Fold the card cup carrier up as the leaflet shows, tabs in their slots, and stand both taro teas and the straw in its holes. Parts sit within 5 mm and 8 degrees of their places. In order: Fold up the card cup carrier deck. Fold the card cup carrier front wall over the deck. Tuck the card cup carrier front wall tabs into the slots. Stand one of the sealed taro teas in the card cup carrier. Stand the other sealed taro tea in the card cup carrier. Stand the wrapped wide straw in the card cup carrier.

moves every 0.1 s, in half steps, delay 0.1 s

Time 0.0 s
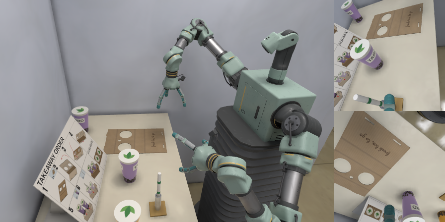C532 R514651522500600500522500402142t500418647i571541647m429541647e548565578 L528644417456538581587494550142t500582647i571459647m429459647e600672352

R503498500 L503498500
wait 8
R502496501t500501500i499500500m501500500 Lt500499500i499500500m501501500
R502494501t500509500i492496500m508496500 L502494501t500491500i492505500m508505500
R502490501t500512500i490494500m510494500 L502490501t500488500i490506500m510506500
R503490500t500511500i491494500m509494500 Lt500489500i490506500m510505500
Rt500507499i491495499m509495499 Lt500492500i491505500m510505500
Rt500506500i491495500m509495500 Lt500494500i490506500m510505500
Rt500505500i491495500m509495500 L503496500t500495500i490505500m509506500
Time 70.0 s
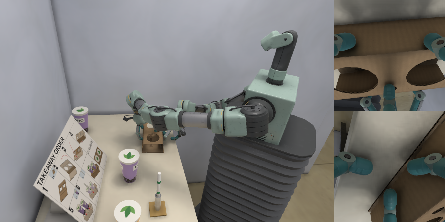C532 R513715523464593498407464495045t500470632i526517633m474517633e594679555 L482702520525596511449503586094t500555646i547473647m452472647e504634454

Rt500500501m499500500 Lm510505500
hold
Rm499499500 L500508497500500507500m509505500
R501498498m500499500 L497518498498500513500m509505500
R500496497t500499500m500499500 L495526497499500516500t500500501
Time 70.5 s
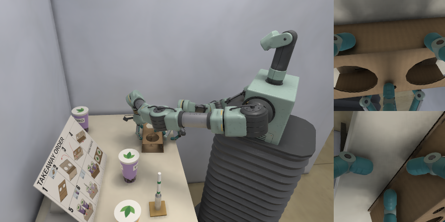C532 R513715523464593498407464495045t500470633i526516633m473516633e595679555 L482702520524597511449503586094t500555646i547473647m453472647e504634454

L496528495499500516500m509506500
hold
Lm511508501
Lt500500499
Lm513509502
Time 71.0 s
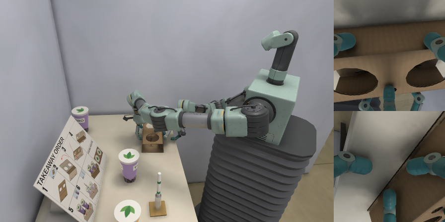C532 R513715523464593498407464495046t500469633i526516633m473516633e594679555 L481702520521597511449501586097t500556647i547473647m449470645e504634453

hold
R500498500 L501522496m514510502
R497498500 L501516496m515510502
R494500498 L500512497m515510503
R493500500 L498510496m515510503
R493498500 L500512497498500510500m514510502
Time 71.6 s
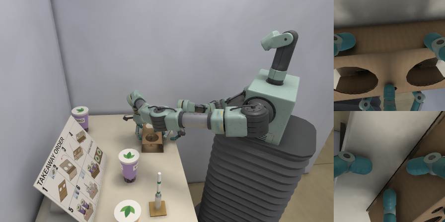C532 R512715522464593498407464495046t500469633i526516633m473516633e594679554 L481702520521597511449501586095t500556646i547473647m452472646e503634453

R493498500
hold
R493498500 Lt500498501m512508501
Rm501501500 L503514500t500497501
R493498500m501501499 Lm511507501
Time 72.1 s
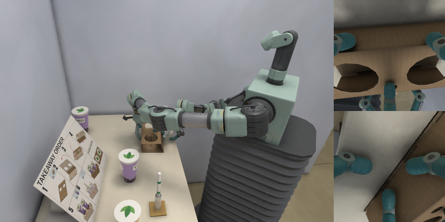C532 R511715522464593498407464494045t500469633i527514632m474514633e593678554 L480701520519598511449501586094t500558647i547473647m454474647e503633453

Lt500496500
R494498498m500503500 Lt500495500m510506501
R496498499
Ri499503501m500504501 L506518499t500495500m509506501
R498498499
Ri499504501m500505501 Lt500494500m508506501
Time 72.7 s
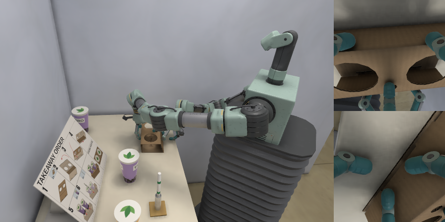C532 R511715522464593498407464495044t500469633i527513632m474513632e593678554 L480701520519598511448501586094t500557647i548473647m454473647e503633453

Rt500501500i499504500 Lm508505501
Ri499504500m500505501 L508518499m507505501
Ri499504500m501506501 Lt500493500
Lm506505501
R497498500i499504500 Lt500493499
Ri499504500 L508518499499502504500t500492499m506504501
R498498499m501506501 L508518499499498502500m505504501
L508518499501496498500
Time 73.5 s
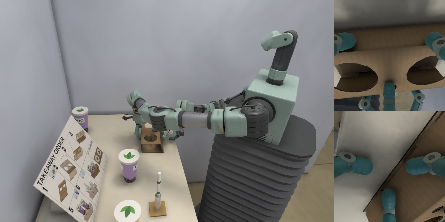C532 R511715522464593498407464495044t500470633i527515632m474514633e593679554 L480702520519597511448501585094t500557646i548473647m454473646e503633453

R500498500 L510518500501498496500t500492500m504504501
L510516500500500493500t500492500
Ri499504500 L510516500500502493500m502504501
L510514500499502494500t500492500
Rt500499499 Li499499500m501504502
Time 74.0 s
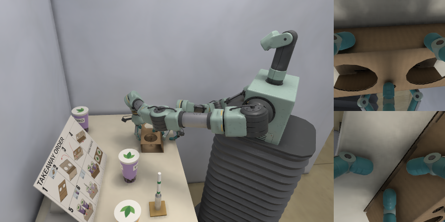C532 R511715522464593498407464495045t500470633i526516632m474515633e593679554 L480702520526596512447503584093t500555646i548473647m455473646e504634455

L510512500498502499500t500493501i499498500
R498496499t500499500i499503501 Lm500504501
hold
Ri499502501m501504500 Lm499504500
R498498499 L513510499
Rt500501500 Lt500495500
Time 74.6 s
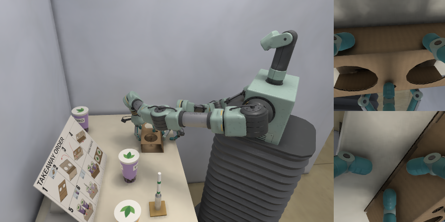C532 R511715522464593498407464495045t500469632i526516633m474515633e593679554 L480703520527596512447504585093t500554647i548472647m454472647e505634456

R498498499 Lm499504501
Ri499502500 L510510500
Lt500496500m498504501
hold
L509508501500502500500m498503501
